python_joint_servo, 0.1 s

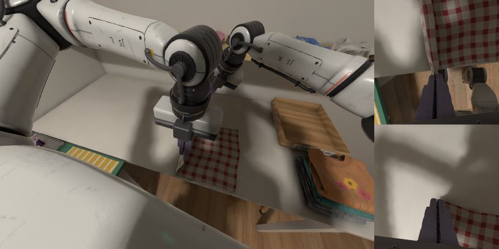R joints 94 -2 -87 59 -89 70 -128, 574 140 954, 22 37 -91, 20 -92 -32, 2. L joints 111 33 -94 128 -71 89 -80, 303 111 955, 0 7 -100, 12 -99 -7, 2. Torso joints 314. Base. Head 24 49. Camera 141 31 1279, 60 26 -76, 41 -91 0
right.servo_j([1.646, -0.043, -1.516, 1.027, -1.550, 1.215, -2.235])
right.gripper.move(0.002)
left.servo_j([1.933, 0.579, -1.648, 2.236, -1.247, 1.549, -1.392])
left.gripper.move(0.002)
torso.move(0.314)
base.move(0.000, 0.000, 0.000)
head.move(0.418, 0.860)

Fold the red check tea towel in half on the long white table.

right.servo_j([1.639, 0.007, -1.534, 1.078, -1.561, 1.224, -2.226])
right.gripper.move(0.001)
left.servo_j([1.910, 0.477, -1.663, 2.184, -1.269, 1.533, -1.348])
left.gripper.move(0.000)
